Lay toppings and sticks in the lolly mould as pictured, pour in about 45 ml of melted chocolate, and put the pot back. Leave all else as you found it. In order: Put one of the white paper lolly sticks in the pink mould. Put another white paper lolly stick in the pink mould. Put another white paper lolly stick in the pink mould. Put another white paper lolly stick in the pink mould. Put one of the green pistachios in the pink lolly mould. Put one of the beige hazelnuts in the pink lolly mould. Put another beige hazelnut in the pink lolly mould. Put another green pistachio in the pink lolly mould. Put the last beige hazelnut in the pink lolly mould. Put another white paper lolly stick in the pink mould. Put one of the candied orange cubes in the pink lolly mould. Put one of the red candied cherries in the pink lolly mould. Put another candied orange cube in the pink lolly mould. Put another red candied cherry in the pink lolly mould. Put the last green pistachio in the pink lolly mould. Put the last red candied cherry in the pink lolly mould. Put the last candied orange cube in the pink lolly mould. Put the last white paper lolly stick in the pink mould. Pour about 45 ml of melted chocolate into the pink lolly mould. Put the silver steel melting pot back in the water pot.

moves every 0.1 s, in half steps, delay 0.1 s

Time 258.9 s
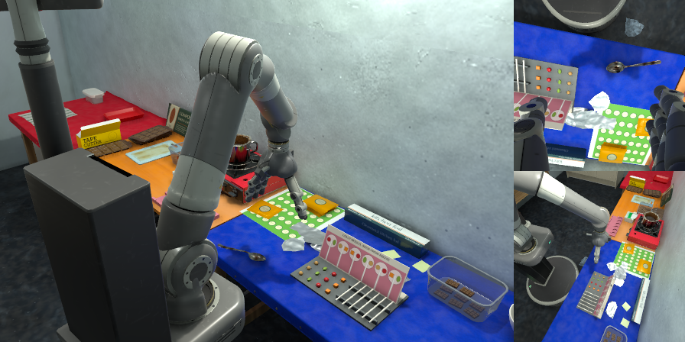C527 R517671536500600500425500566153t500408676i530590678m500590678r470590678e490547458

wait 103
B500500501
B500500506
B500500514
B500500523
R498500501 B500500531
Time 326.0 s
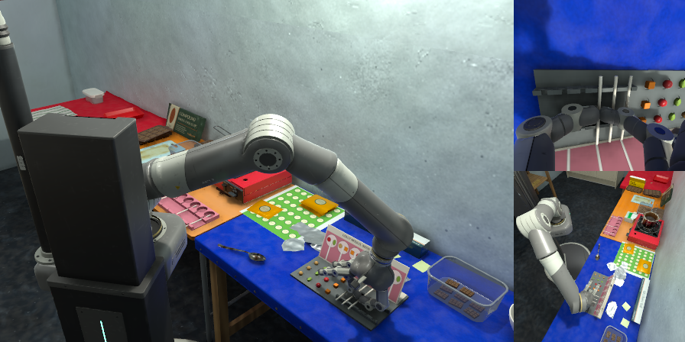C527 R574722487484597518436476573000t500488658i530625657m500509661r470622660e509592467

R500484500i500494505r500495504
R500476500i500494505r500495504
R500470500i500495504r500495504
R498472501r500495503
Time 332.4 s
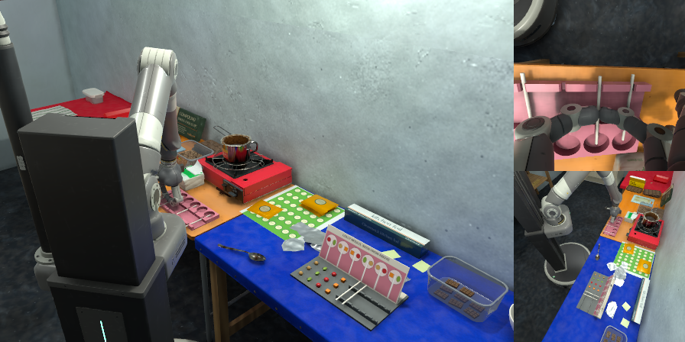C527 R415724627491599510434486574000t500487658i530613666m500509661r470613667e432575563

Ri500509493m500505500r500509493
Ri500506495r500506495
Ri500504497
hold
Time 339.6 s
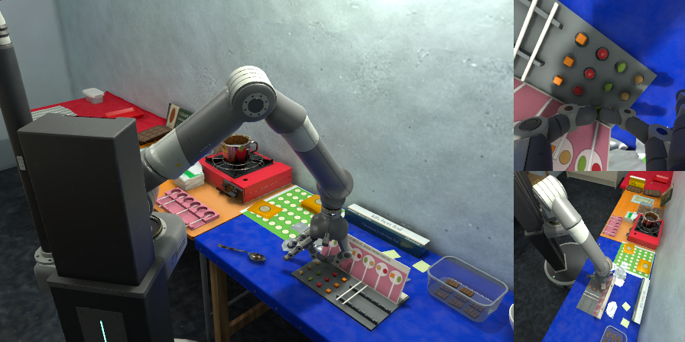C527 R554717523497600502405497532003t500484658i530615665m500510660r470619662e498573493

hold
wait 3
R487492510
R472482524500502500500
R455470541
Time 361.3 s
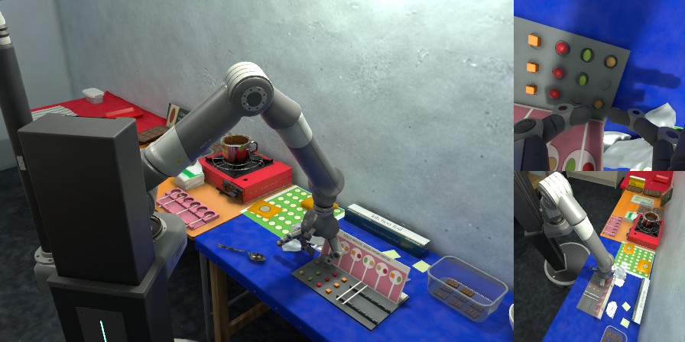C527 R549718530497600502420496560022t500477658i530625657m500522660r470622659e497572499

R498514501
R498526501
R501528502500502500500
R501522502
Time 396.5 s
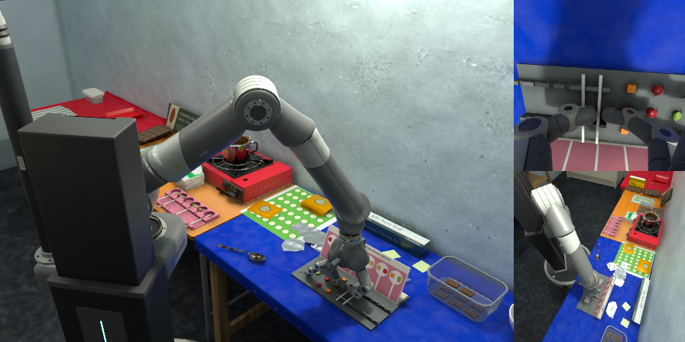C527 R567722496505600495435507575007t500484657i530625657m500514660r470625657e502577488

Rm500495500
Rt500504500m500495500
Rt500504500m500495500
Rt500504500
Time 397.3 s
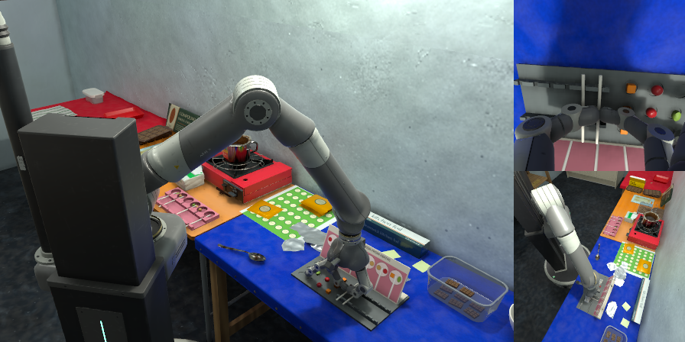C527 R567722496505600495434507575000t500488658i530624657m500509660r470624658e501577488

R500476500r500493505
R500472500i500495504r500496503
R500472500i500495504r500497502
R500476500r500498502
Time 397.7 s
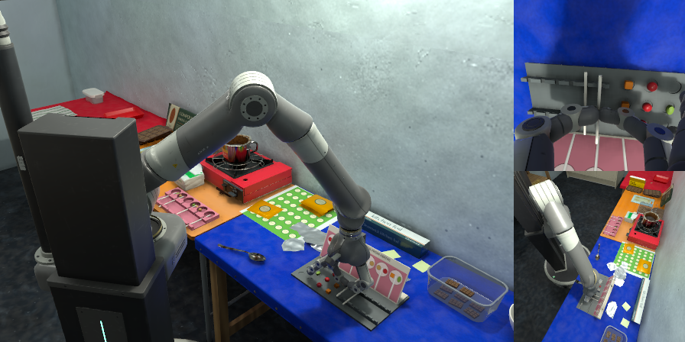C527 R567717496505600495434507575000t500488658i530617663m500508660r470615664e499574488

R498488501498502501500
hold
R500500500500500500500r500500499
Rr500501499
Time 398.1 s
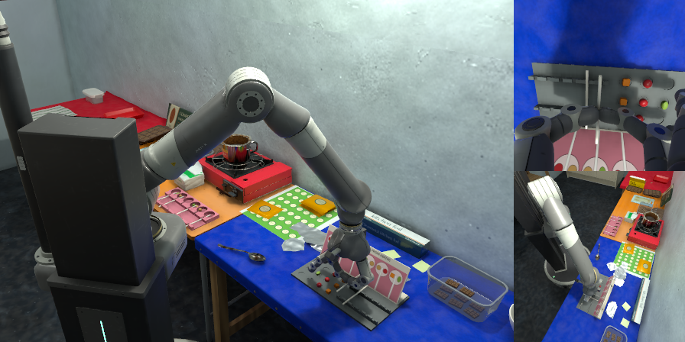C527 R567714496505600494435507576000t500488658i530613666m500508660r470614666e498572489

R499498503r500500499
R486492513r500499500
R470484525r500499501
R450476544501500502500
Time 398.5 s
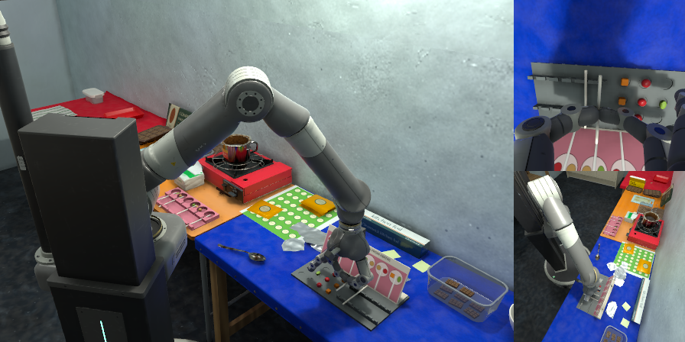C527 R566713497505600495435507576000t500488658i530613666m500508660r470613666e497571489

R432472558
R421474566501500502500
R417478568
R418484570504500503500
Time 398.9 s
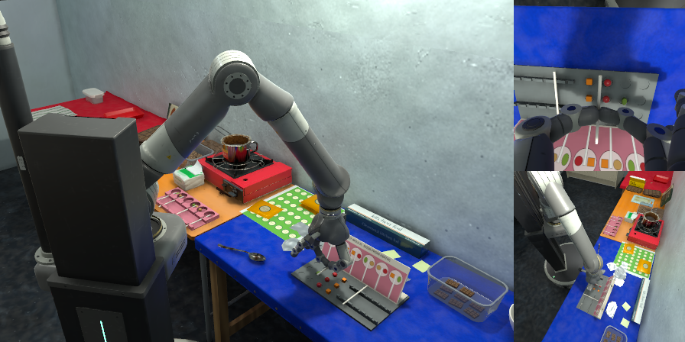C527 R552708509504600495435506576000t500488658i530613666m500508660r470613666e488563495

R418490570504498505500
R418496570504498505500
R418500570503500505500
R416500570503500505500
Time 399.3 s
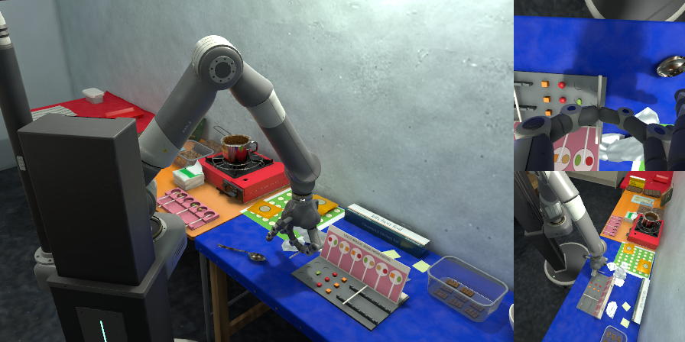C527 R533705524503600498434503575000t500488658i530613666m500508660r470613666e479556501

R416500570504500503500
R418500570504500503500
R419500571
R417500572504498503500
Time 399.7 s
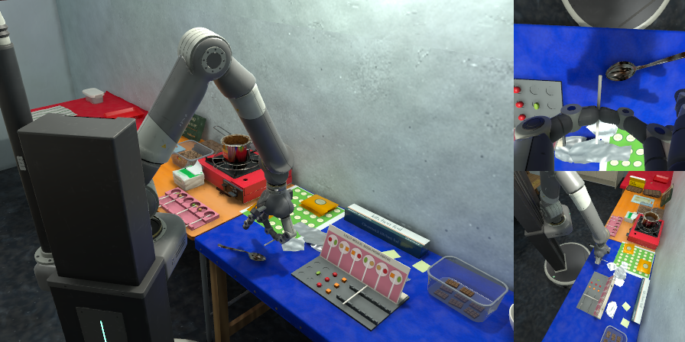C527 R514705540501600500434501576000t500488658i530613666m500508660r470613666e472553508

R414500571504498505500
R416498570
R418500570504500503500
R416500570504500503500
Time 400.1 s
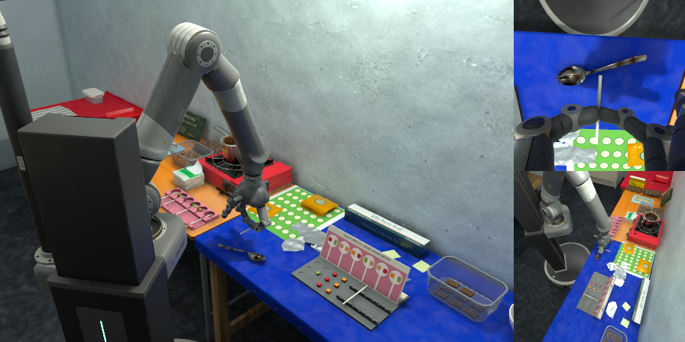C527 R496705556499600501434498575000t500488658i530613666m500508660r470613666e465552515

R418500570504500505500
R418500570
R418502570504500503500
R416500570504498503500
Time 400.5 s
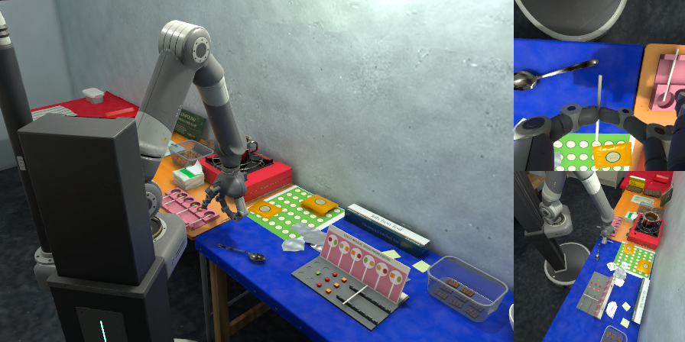C527 R477705572497600504434495575000t500488658i530613666m500508660r470613666e458552523

R417500572504498503500
R419500571504500505500
R418502570
R418504570504500503500
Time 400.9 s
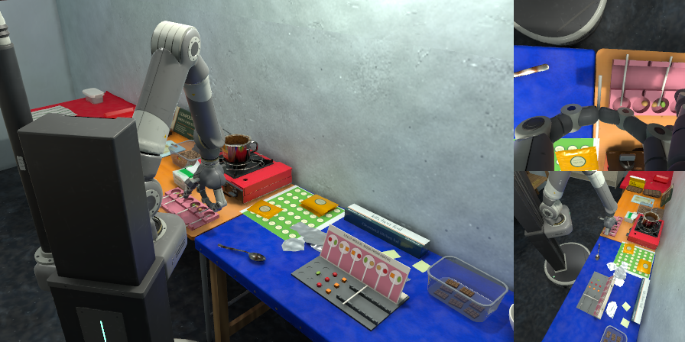C527 R458706588495600506434493575000t500488658i530613666m500508660r470613666e452553531

R418510570504498505500
R417518568
R420524569504500503500
R424532564
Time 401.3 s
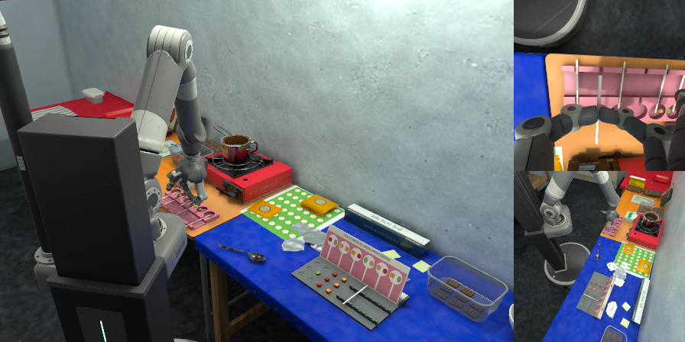C527 R442707601493600507434490574000t500488658i530613666m500508660r470613666e446558542

R432534558
R448528544503500501500
R467520529
R484510514
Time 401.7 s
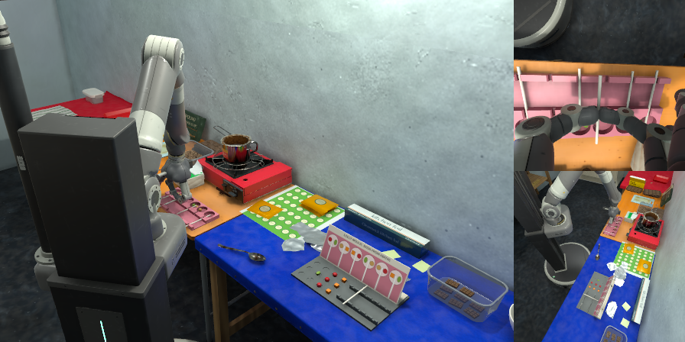C527 R425715616492599508434489575000t500488658i530613666m500508660r470613666e438566554

R495502504503498501500
R500498500
R501498497503500501500
hold
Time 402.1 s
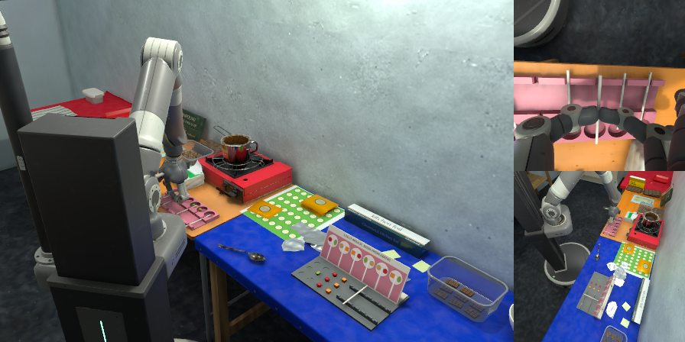C527 R423716618492599509434488574000t500488658i530613666m500508660r470613666e438567555

hold
R500512500
R500524500
R500526500
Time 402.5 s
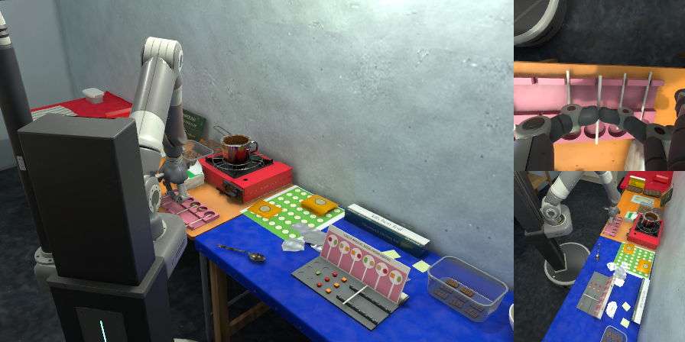C527 R423717618492599510434487574000t500488658i530613666m500508660r470613666e438567556

R500522500
R500518500
R500516500
R500510500
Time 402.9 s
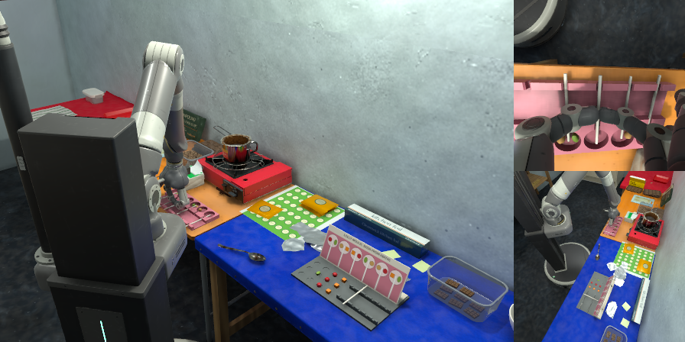C527 R423722618491599510434487574000t500488658i530613666m500508660r470613666e438570559

Ri500503498m500499499r500503498
Rt500501500i500507494m500500499r500507494
Rt500496500i500508493m500505500r500509493
Rt500493500i500507494m500509500r500508494
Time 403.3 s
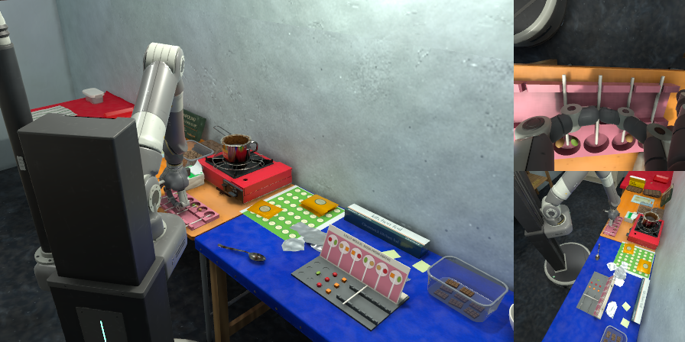C527 R423724618492599510434487574000t500488658i530616664m500508660r470616664e438571559

Ri500505496r500505496
Ri500503497m500505500r500502498
hold
Ri500501499r500502498
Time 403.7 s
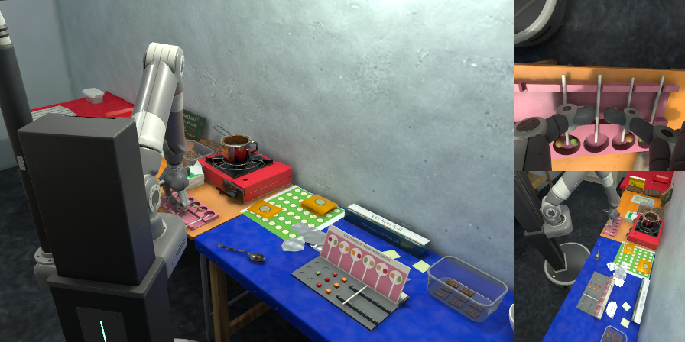C527 R423724618492599510434487574012t500482658i530623658m500517660r470623659e438571559

Rr500503497
hold
hold
R504482498
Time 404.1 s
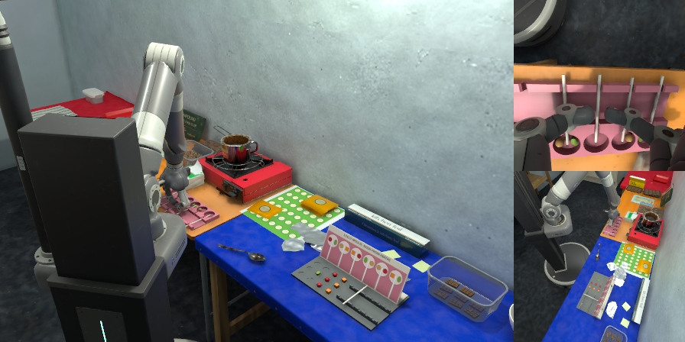C527 R423724618492599510434487574013t500481658i530624657m500517660r470622659e438571559

R509464491t500495501m500504500
R527454474500502500500t500495500
R546452456497506499500
R562452444497506499500t500498500
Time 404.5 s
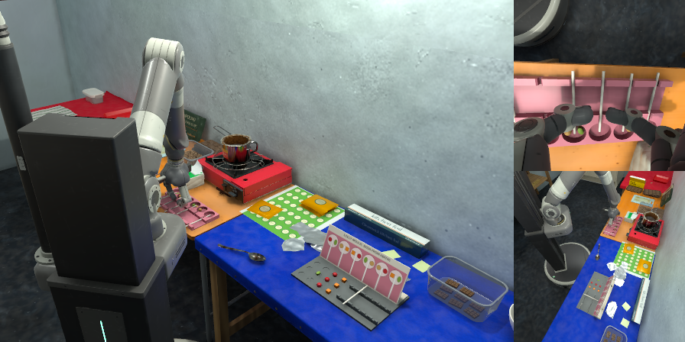C527 R426717615492599510434487574018t500478658i530624657m500520660r470622659e439566554

R570456436498506501500
R574466432498506501500
R578476430497506499500
R579486428497510499500
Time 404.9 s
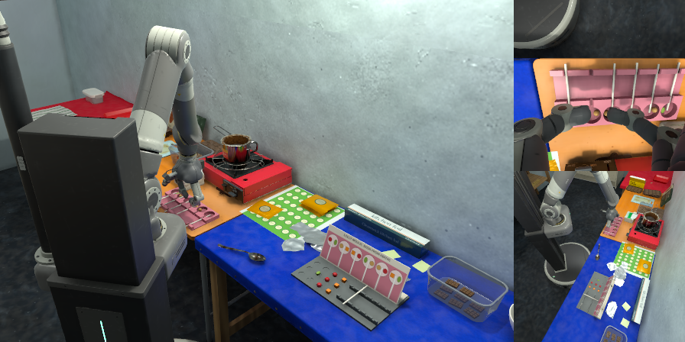C527 R441707601492599510438488577022t500476658i530624657m500521660r470622659e446557540

R579494428497514499500
R579498428497512499500
R579500428496510500500
R581500427496510500500
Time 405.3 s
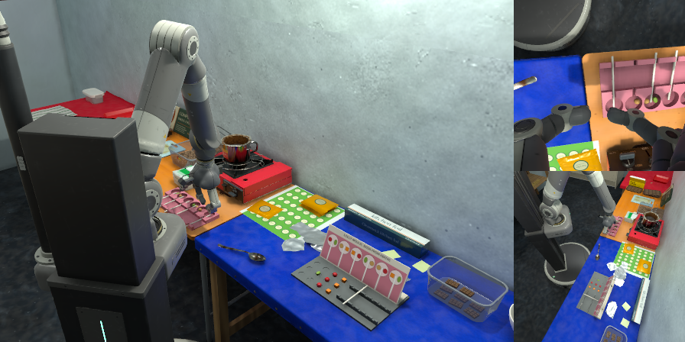C527 R458705585494599509444489582022t500476658i530624657m500521660r470622659e453552529

R581500427497510499500
R579500428496512497500
R579500428496512497500
R579498428497510499500
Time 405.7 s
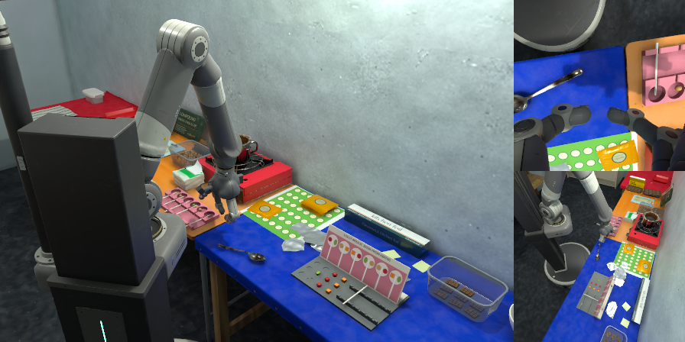C527 R476705569495600508451491587022t500476658i530624657m500521660r470622659e459551519

R581500427497510499500
R579500428497510499500
R579500428497510499500
R579500428498510496500
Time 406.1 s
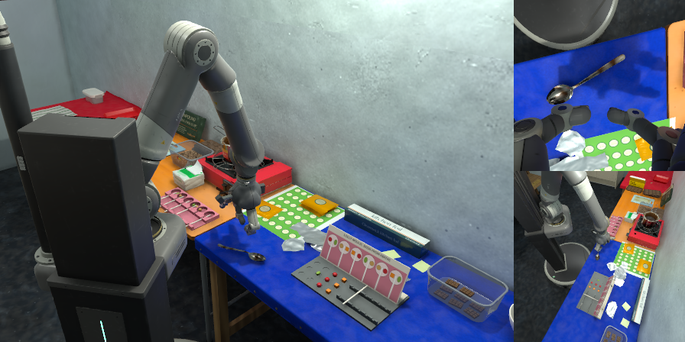C527 R491705555496600507457492590022t500476658i530624657m500521660r470622659e465550510

R579500428498510496500
R579500428497510499500
R581500427497510499500e526510479
R579500428497512499500e526510479
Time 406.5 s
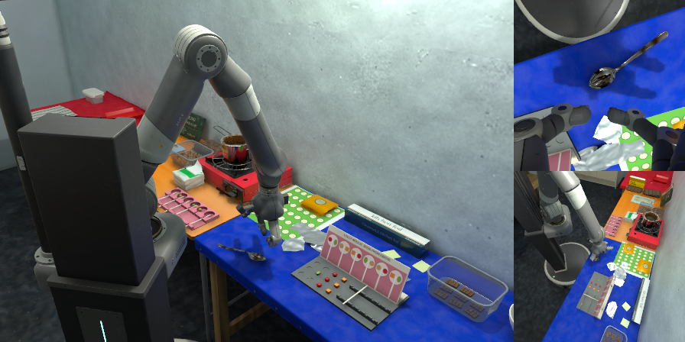C527 R511705536497600506465493593022t500476658i530624657m500521660r470622659e471552502

R578500430496512497500
R579508428496512497500
R577514429497512499500
R577524429497510499500
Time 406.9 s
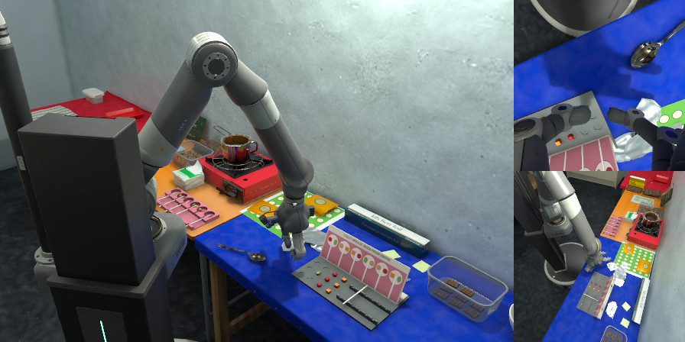C527 R529706520498600505473495596022t500476658i530624657m500521660r470622659e478555497

R576530431499506498500
R570536436499504498500
R561540442499504498500
R547534458499504498500
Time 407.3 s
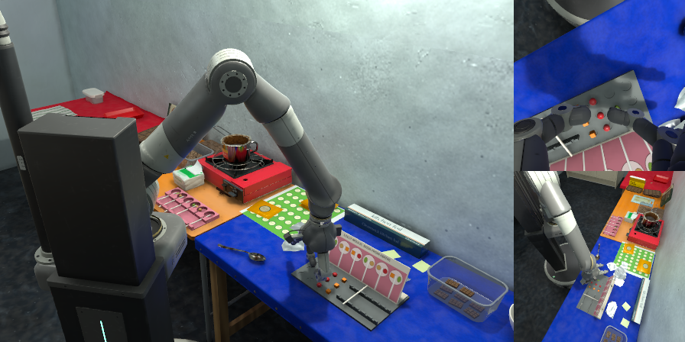C527 R546713505498600504479496598022t500476658i530624657m500521660r470622659e490564490

R531522472498504496500
R516510486
hold
R500498500500500500500
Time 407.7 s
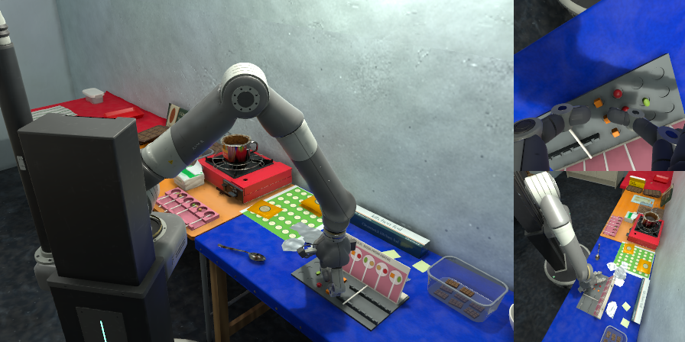C527 R553718498499600503481497598022t500476658i530624657m500521660r470622659e496569488

hold
hold
R498516501
R498530501
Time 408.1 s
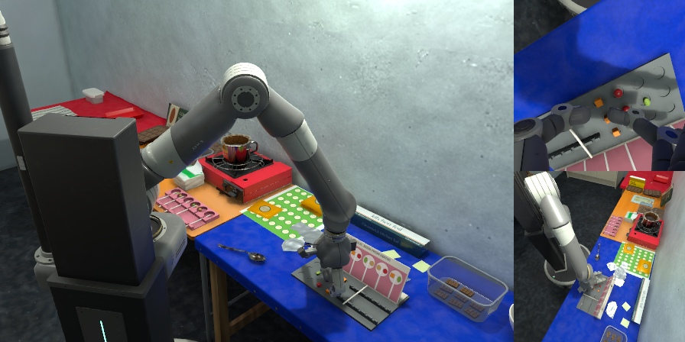C527 R553718498499600503481497598022t500476658i530624657m500521660r470622659e495569488

R498530501
R500522500
R500512500
hold
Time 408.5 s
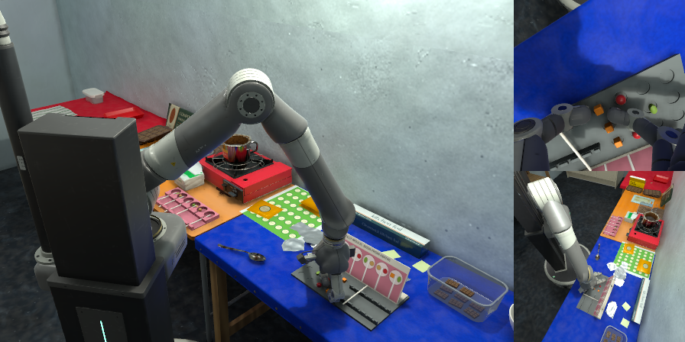C527 R553724498499600503481497598022t500476658i530624657m500521660r470622659e499573488

hold
Rt500505500m500496500r500503498
Rt500506500m500495500
Rm500495500
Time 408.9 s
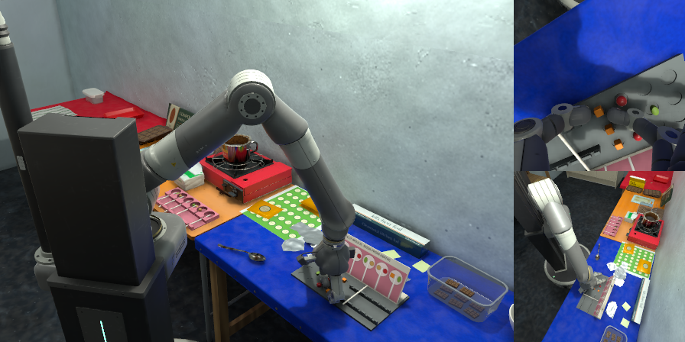C527 R553724498499600503481497598020t500477658i530624657m500520660r470623659e499573488

Rt500504500m500495500
Rt500503500m500495500
Rt500499499m500498499
Rt500501498i500497503m500496497r500497503
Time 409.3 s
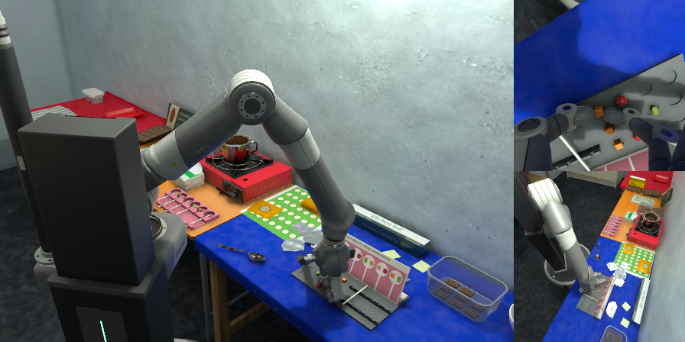C527 R553724498499600503481497598010t500482658i530624657m500515661r470624657e499573488

Rt500503497i500493506m500492495r500493506
Rt500505497i500493506r500493506
Rt500504499i500492506m500496499r500492506
R500500500t500502500i500492506m500499501r500492506
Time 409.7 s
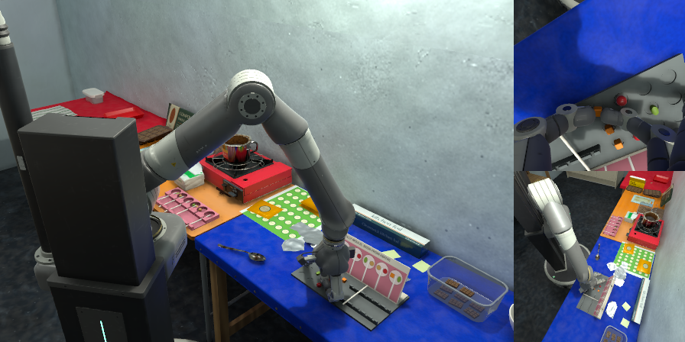C527 R553724498499600503481497598006t500483657i530619662m500511658r470619662e499573488

R500494500t500502499i500492506m500498500r500492506
R500486500t500504499i500492505m500496499r500492505
R500476500i500494504m500495498
R498470501i500495503m500494498r500495503
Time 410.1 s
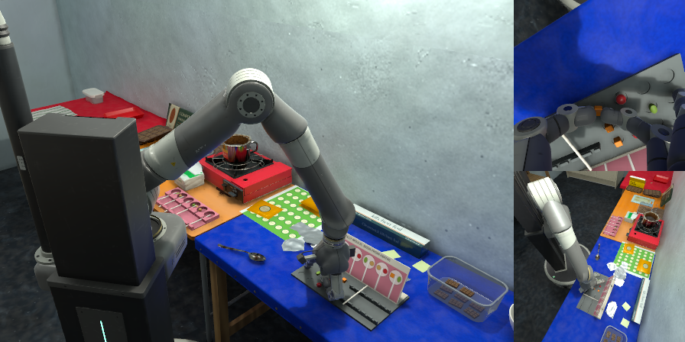C527 R553723498499600503481497598005t500483657i530610668m500512659r470610668e498572488

R498472501t500505498i500494503m500493497r500494503
R500478500t500506497m500492496r500493504
R500488500i500494503m500491496r500493504
R500496500i500494503r500494503
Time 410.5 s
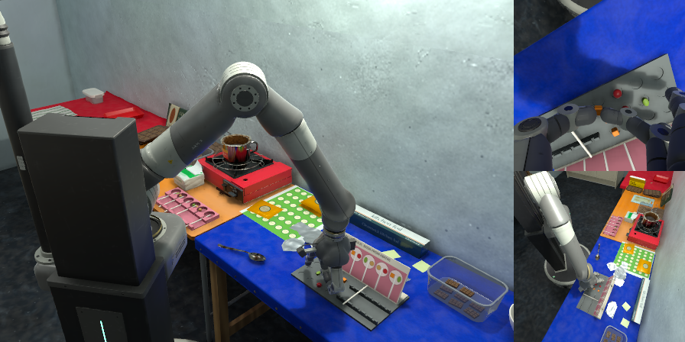C527 R553717498500600503481497598005t500484658i530602672m500512660r470603672e495568488

hold
Rt500507497i500496502m500491495r500496501
R497498504
R489492514500498500500
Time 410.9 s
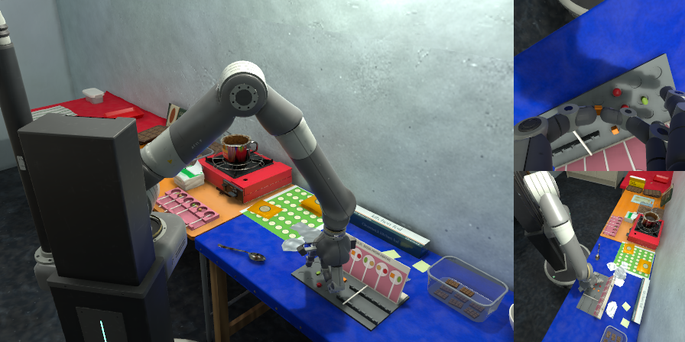C527 R553716498499600503481497598004t500484658i530597675m500511660r470596675e494568488

R475482527500496500500
R458472546500494500500
R443466562500494500500
R434466571500494500500
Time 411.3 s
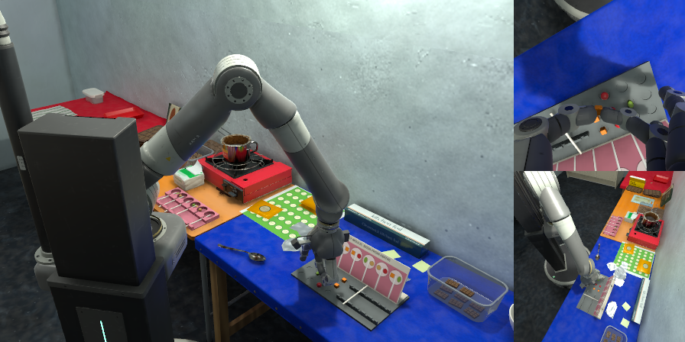C527 R548713504499600504479496598004t500484658i530596676m500512660r470595676e490564490

R429470575501492502500
R428480578501488502500
R428488578501484502500
R427494579501484502500
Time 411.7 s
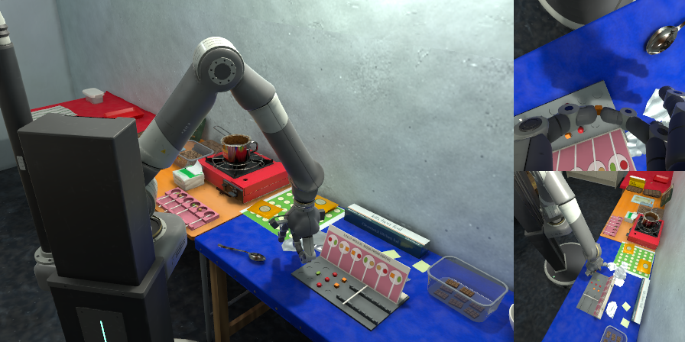C527 R532706521499600504472496596004t500484658i530596676m500512660r470595676e480556498

R427496579501486502500
R427500579501486502500
R427500581500486500500
R427500579500486500500
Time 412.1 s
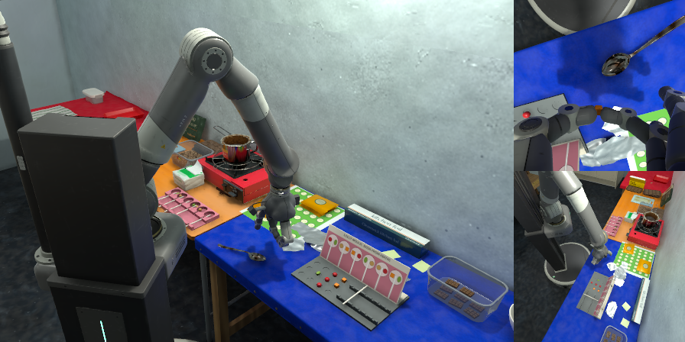C527 R516706538498600504461496592004t500484658i530596676m500512660r470595676e473553506

R427500579501486502500
R428500578501486502500
R428500578503486501500
R427500579503488501500
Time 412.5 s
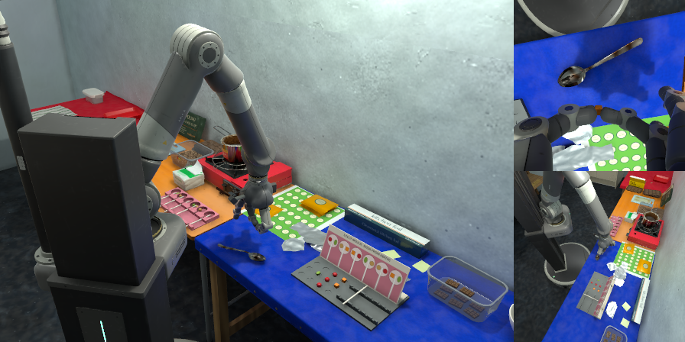C527 R500706556498600503452496587004t500484658i530596676m500512660r470595676e467552515

R427500579501488502500
R427500581501486502500
R427500581503486501500
R427500579501486502500
